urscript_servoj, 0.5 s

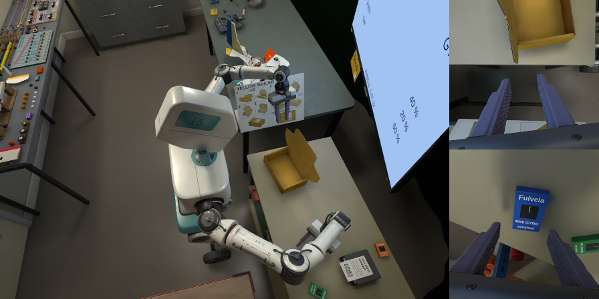R joints 104 44 -126 81 -73 93 3, 423 -377 67, -41 -20 -89, 45 -90 0, 72. L joints 94 55 -78 90 -75 93 -43, 498 256 219, 4 -29 -96, -99 -16 1, 40. Torso joints 345. Base. Camera 106 -502 1303, 5 51 -86, 98 -20 -7
servoj([1.8091, 0.7725, -2.1970, 1.4070, -1.2798, 1.6316, 0.0577]) # right
rq_move(112) # right
servoj([1.6414, 0.9627, -1.3647, 1.5776, -1.3082, 1.6258, -0.7530]) # left
rq_move(175) # left
set_torso([0.345])
set_base([0.000, 0.000, 0.0000])

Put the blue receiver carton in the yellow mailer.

servoj([1.7523, 0.7702, -2.2038, 1.3863, -1.3031, 1.5818, 0.0481]) # right
rq_move(120) # right
servoj([1.6409, 0.9635, -1.3644, 1.5778, -1.3078, 1.6254, -0.7537]) # left
set_base([0.000, 0.000, -0.0002])
